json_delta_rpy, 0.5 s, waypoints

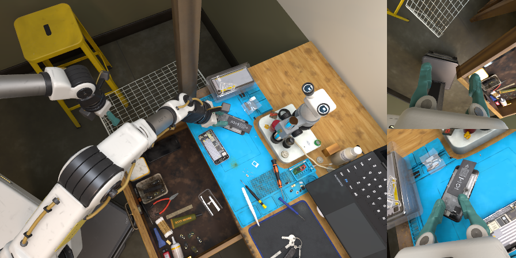R 653 -356 20, 47 -52 -72, -74 -67 0, 25. L 458 -43 68, 0 0 -100, 0 -100 0, 72. Camera 311 -432 799, 31 16 -94, 50 -87 1

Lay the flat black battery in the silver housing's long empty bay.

{"right": {"position": {"x": -14.9, "y": 21.3, "z": -1.2}, "rotation": {"roll": 0.4, "pitch": 0.1, "yaw": 15.3}}, "left": {"position": {"x": 0.0, "y": -0.2, "z": 0.0}}}
